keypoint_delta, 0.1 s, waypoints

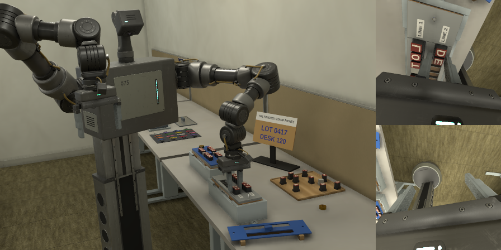R -278 321 1226, 0 100 0, -79 0 -61, 110. L 135 648 1499, 0 100 0, -95 0 -31, 27. Base. Camera 750, -2 26 97, 100 6 0

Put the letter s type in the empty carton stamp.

R500500500 L500482500500500500500500500 B500500500
